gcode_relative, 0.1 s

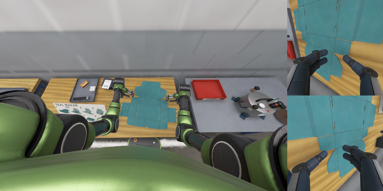R 528 -195 109, 0 55 -84, 0 84 55, 38, tips 0 -28 145, 12 27 147, -12 27 147. L 529 196 109, 0 -55 -84, 0 84 -55, 38, tips 0 28 146, 12 -27 147, -12 -27 147. Base. Camera 98 8 983, 46 6 -89, 12 -99 0

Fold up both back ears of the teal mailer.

T1 G91 G1 X0.0 Y-0.6 Z-17.4 A0.0 B0.0 C0.0 S38.3
T2 G91 G1 X-0.4 Y-0.2 Z-17.4 A0.0 B0.0 C0.0 S37.9
